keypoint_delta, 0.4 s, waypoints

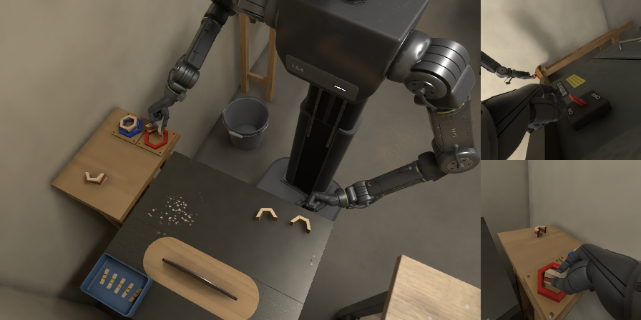R -291 917 642, -3 86 -51, -100 -5 -3, 0, tips 14 32 104, 15 48 105, 5 38 53, -8 36 47, -18 35 43. L 195 1058 377, -66 26 -70, 72 0 -69, 0, tips 28 -65 79, 24 -92 102, 4 -33 53, -8 -31 49, -19 -31 46. Base. Camera 1878, -2 87 49, 100 2 0

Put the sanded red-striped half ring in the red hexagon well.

R500503499505501501496500501t502513495i501487495m500500500r500500500l500500500 L500500500500500500500500500t500499500i500500500m500500500r500499500l501501500 B500500500
